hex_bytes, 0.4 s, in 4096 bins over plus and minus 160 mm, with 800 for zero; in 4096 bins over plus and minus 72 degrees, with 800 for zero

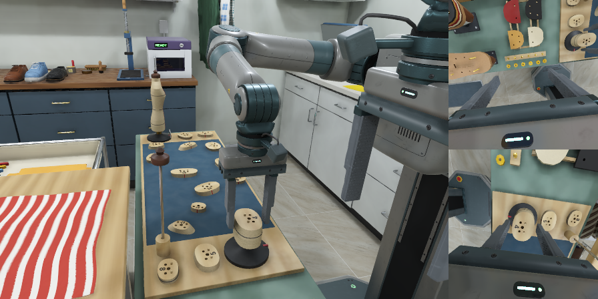R 65 405 552, 0 100 0, -97 0 -25, 70. L 197 212 289, 0 100 0, -27 0 96, 128. Base. Camera 509, 1 40 92, 100 -3 0

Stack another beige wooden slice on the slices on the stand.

8A694A5D2803800A79743800800800800800800000800800800
